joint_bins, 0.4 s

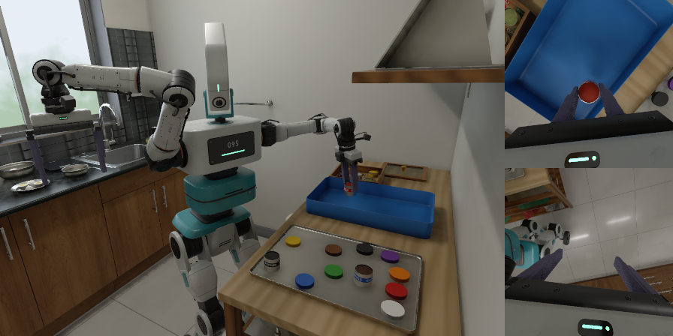R joints 136 -4 65 106 38 97 63, 139 -507 359, 0 0 -100, 0 -100 0, 128. L joints 92 85 -81 121 -94 100 -79, 366 432 132, 7 15 -99, 92 -40 1, 49. Torso joints 330. Base. Camera 1034 -586 614, -76 57 -32, 61 79 -3

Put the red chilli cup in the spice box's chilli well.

128 128 128 128 128 128 128 255 120 159 134 92 121 118 66 86 128 128 128 128
